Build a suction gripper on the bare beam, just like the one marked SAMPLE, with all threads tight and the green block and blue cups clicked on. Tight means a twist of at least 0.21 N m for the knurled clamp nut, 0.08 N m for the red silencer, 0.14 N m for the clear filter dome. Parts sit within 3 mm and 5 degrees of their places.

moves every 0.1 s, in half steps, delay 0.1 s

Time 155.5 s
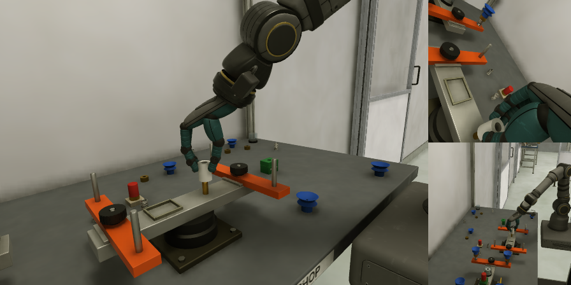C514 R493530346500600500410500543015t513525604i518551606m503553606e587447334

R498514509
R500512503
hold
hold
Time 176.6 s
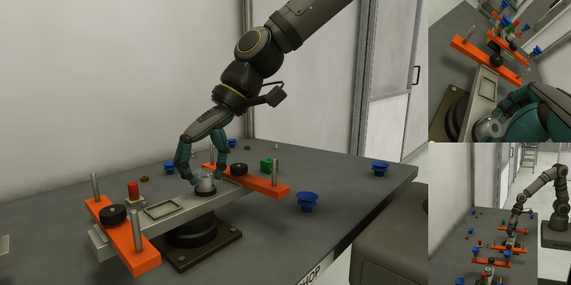C514 R494535346501600500401501487029t512519604i518560605m503561605e585447337

R502500501500564500500
R502500501500562500500
R502500501501562498500
R500498503501562498500
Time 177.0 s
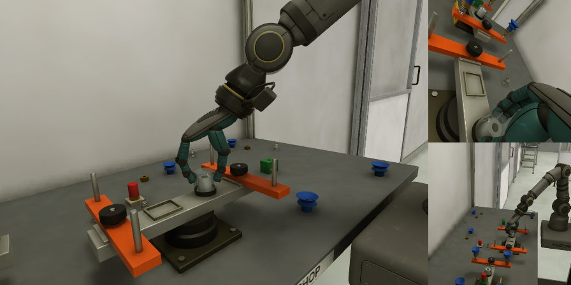C514 R494535346500600499403501523029t512519604i518560605m503561605e586447334

R500500503503576500500t501511498i500490498m500492498
R499500504503598500500
R499500504504620498500
R499498504504632498500
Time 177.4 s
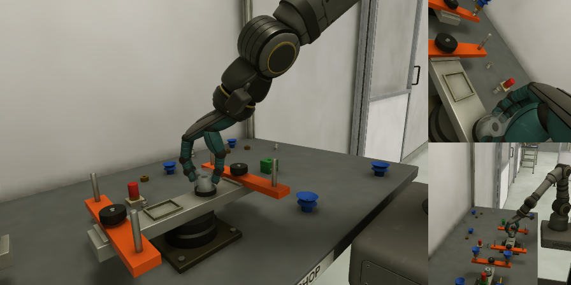C514 R493535346500600498423502563029t512519604i518560605m503561605e582448334

R499498504504638498500
R502498504504638498500
R502500504504638498500e396550489
R502500504502638497500
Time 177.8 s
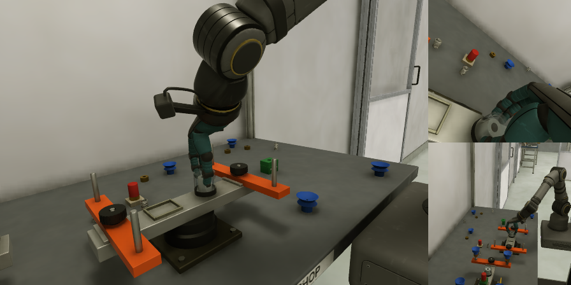C514 R493535347500600499488501599029t513518604i518559605m503560605e567454333

R503500502501624498500
R503498502501602498500
R503498500501568498500
R503500500500538500500
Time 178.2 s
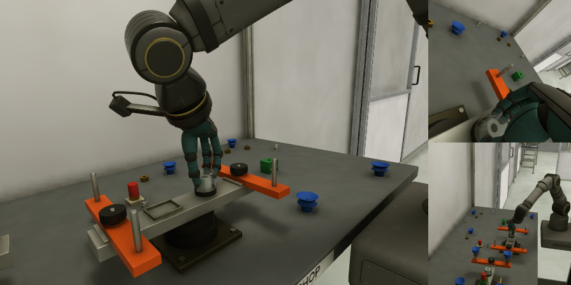C514 R493535347500600500553500585029t513518604i518559605m503560605e555462332

hold
hold
hold
hold
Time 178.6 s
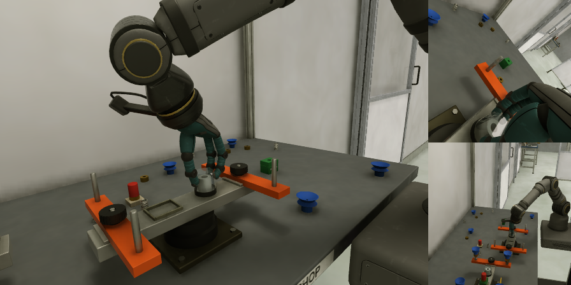C514 R493535347500600500562500578029t513518604i518559605m503560605e553463332

Rt500507499i499496499m500497499
Rt500499500i500499500m500499500
Ri500501500m500501500
R500498500500490500500t500499500i500502500m500502500
R500498500500454500500t500498500i500502500m500503500
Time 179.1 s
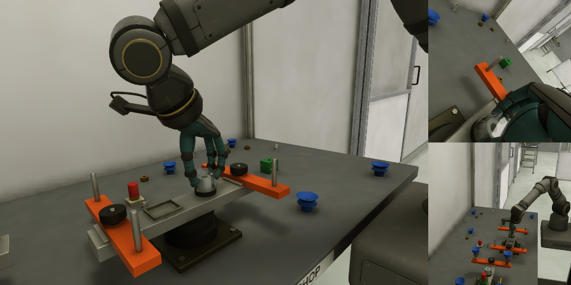C514 R493535347500600500562500578032t513516605i518560605m503561605e553463332

R500498500500414500500t500497500i500503500m500503500
R502498501500380500500t500495500i500506500m500505500
R502498501500366500500
R501498498500362500500
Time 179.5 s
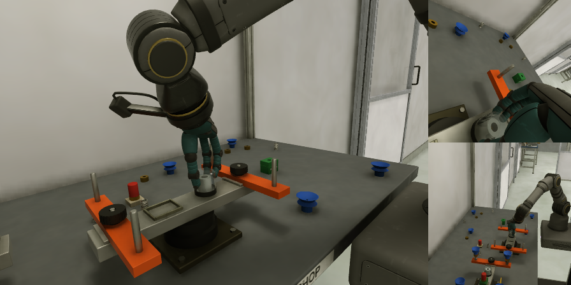C514 R493535347500600499521501598040t513513605i518565605m503565605e564455332

R501498498500362500500t499499500i499501500
R501498498500364500500
R503498500499366502500
R504498501499382502500
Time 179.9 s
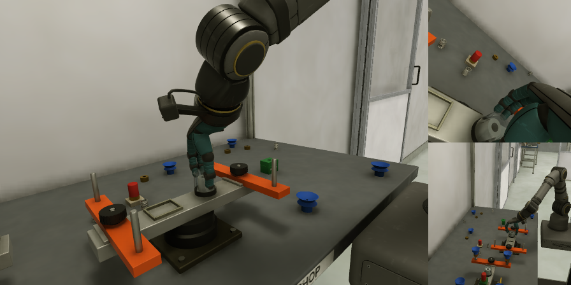C514 R493535347501600500447501585043t513511605i518567605m503567605e579449333

R504498501499398502500
R502498501499414502500
R500498503499422502500
R500498503499430502500
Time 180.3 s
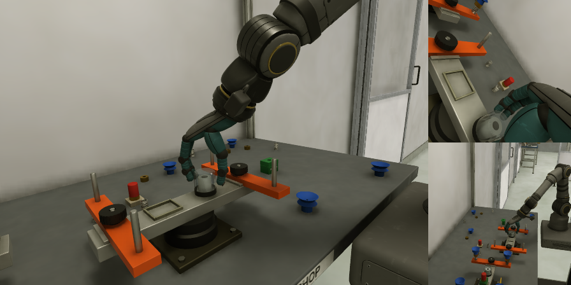C514 R494535346501600500409501542043t512511605i517567605m503567605e586447334

R502498504500434503500
R501498506502436501500
R500498503500430500500
R499498502500418500500
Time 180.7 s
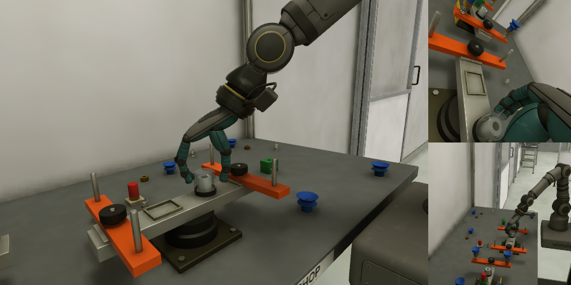C514 R494535347501600501400501506043t512511605i517567605m503567605e586447336

R500498500499402502500
R499498502498388503500
R499498502498374503500
R500498503499366502500
